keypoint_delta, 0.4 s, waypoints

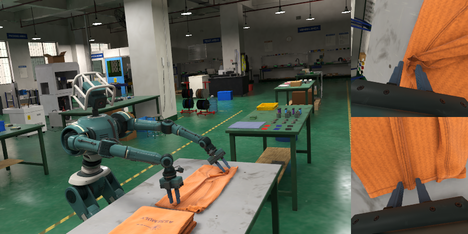R -63 676 1525, 10 99 -5, 88 -11 -47, 30. L 256 671 1923, 55 79 -28, -77 61 21, 29. Base. Camera 1512, -1 16 99, 100 9 0

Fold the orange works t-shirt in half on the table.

R504502497520501491518492491 L509504495511493493508488495
